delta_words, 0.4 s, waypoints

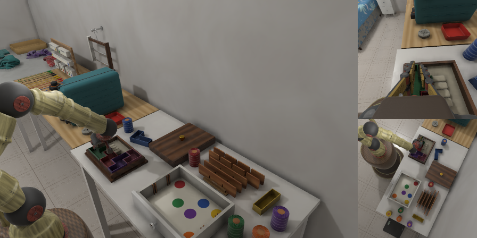R -473 808 1117, -47 68 56, 77 1 64, 14. Base. Camera 880, -3 52 85, 100 6 0

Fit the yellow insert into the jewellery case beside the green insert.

R right 48 up 63 near 22 tipnear 1 cw 5 open 6 B500500500
